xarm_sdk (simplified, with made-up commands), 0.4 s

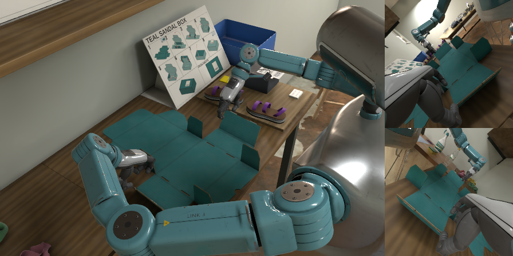R 533 -194 75, 1 8 -100, 0 100 8, 33, tips 15 15 109, 15 81 112, 6 44 75. L 531 225 75, 0 -8 -100, -1 100 -8, 34, tips 15 -14 109, 15 -81 112, 7 -44 74. Base. Camera -76 663 853, 53 -58 -62, -74 -67 -1
right.set_servo_cartesian([532.8, -193.7, 74.7, 175.2, 0.3, 179.9])
right.set_gripper_position(289)
right.move_thumb(15.0, 14.6, 108.7)
right.move_index(15.2, 81.1, 111.7)
right.move_middle(6.3, 43.5, 74.5)
left.set_servo_cartesian([531.0, 224.7, 75.0, -175.2, 0.2, -179.6])
left.set_gripper_position(297)
left.move_thumb(15.1, -13.8, 109.1)
left.move_index(15.1, -81.1, 111.9)
left.move_middle(6.6, -43.6, 74.4)
base.move(0.0, 0.0, 0.0)

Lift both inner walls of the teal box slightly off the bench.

right.set_servo_cartesian([533.3, -212.2, 63.0, 174.8, 0.1, 180.1])
right.set_gripper_position(277)
right.move_thumb(14.0, 15.6, 110.7)
right.move_index(15.5, 81.3, 111.7)
right.move_middle(6.3, 43.6, 74.2)
left.set_servo_cartesian([531.8, 246.9, 62.0, -174.8, 0.0, -179.9])
left.set_gripper_position(289)
left.move_thumb(14.1, -14.8, 111.1)
left.move_index(15.0, -81.3, 111.9)
left.move_middle(6.6, -43.1, 74.1)
